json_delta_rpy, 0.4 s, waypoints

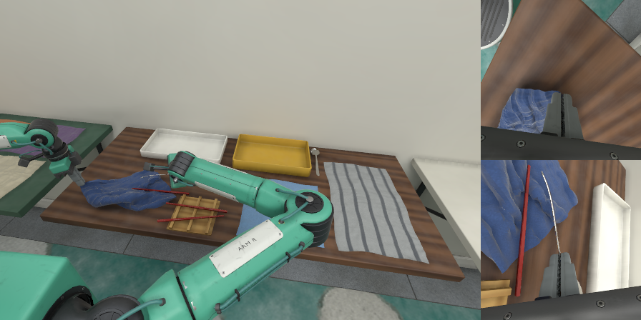R 619 -147 88, 58 44 -69, 67 22 71, 2. L 555 164 73, 6 -16 -99, 92 40 -1, 2. Base. Camera -41 -431 698, 78 4 -62, 8 -100 4

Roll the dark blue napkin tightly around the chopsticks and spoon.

{"right": {"position": {"x": 11.7, "y": -16.8, "z": -0.5}, "rotation": {"roll": -3.8, "pitch": 9.8, "yaw": -2.9}, "grip": 0.00}, "left": {"position": {"x": -0.1, "y": -0.2, "z": -0.1}, "grip": 0.00}}
